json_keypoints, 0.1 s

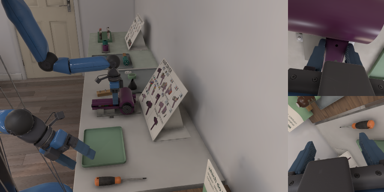R 486 -328 214, 68 13 -72, -73 21 -65, 94. L 504 286 81, 1 0 -100, 17 -99 1, 44. Base. Camera 711 -944 802, -3 87 -49, 100 4 1
{"right": {"points": [404.1, -343.1, 300.4, 527.3, -339.4, 251.0, 444.1, -315.8, 176.7]}, "left": {"points": [503.2, 286.4, 201.1, 509.5, 254.3, 81.3, 498.8, 317.3, 80.9]}, "base": [0.0, 0.0, 0.000]}

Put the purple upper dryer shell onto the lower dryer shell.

{"right": {"points": [404.0, -343.2, 300.5, 527.2, -339.4, 251.1, 444.0, -315.9, 176.8]}, "left": {"points": [503.1, 285.3, 195.6, 508.6, 258.3, 75.7, 499.6, 311.3, 75.4]}, "base": [0.1, -0.1, 0.000]}
